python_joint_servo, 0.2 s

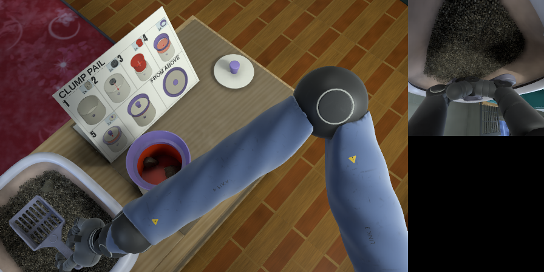R joints 124 18 -121 115 -35 -11 52, 776 149 148, 46 45 -77, -70 72 0, 0, tips 0 -3 165, 15 -27 117, -15 32 178. Torso joints 531. Base. Camera 444 -28 1173, 30 -26 -92, -65 -76 0
arm.servo_j([2.157, 0.320, -2.108, 2.009, -0.605, -0.185, 0.903])
arm.gripper.move(0.000)
arm.move_thumb(0.000, -0.003, 0.165)
arm.move_index(0.015, -0.027, 0.117)
arm.move_middle(-0.015, 0.032, 0.178)
torso.move(0.531)
base.move(0.000, 0.000, 0.000)

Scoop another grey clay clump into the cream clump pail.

arm.move_thumb(0.000, 0.003, 0.162)
arm.move_index(0.015, -0.027, 0.116)
arm.move_middle(-0.015, 0.014, 0.173)
